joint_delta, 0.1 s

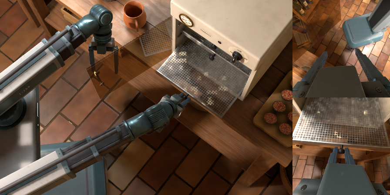R joints -22 79 97 19 -52 -30, 698 160 73, 47 47 -75, 71 -71 0, 19. L joints 36 34 34 22 -112 -133, 407 324 46, -10 -50 -86, -98 20 0, 80. Torso joints 612. Camera 586 -371 1606, -2 34 -94, 99 -10 -6

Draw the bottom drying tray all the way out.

R513484484509495485481
